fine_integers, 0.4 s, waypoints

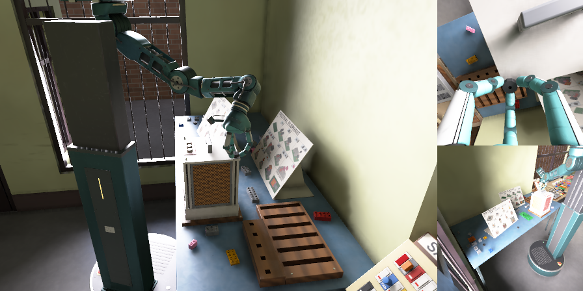R -64 -522 1058, 0 0 -100, 91 -43 0, 26, tips 0 -22 152, 19 11 152, -18 10 152. Base. Camera -1011 -713 1565, 86 23 -44, 26 -97 -1
-6441,-52172,105766,-26487,-16825,-10,2632,0,-2201,15173,1890,1091,15178,-1780,1027,15203,0,0,0

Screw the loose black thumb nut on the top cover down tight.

-6474,-52083,105762,-18137,-25655,-32,2766,0,-2264,15123,1847,1108,15160,-1965,1148,15203,0,0,1
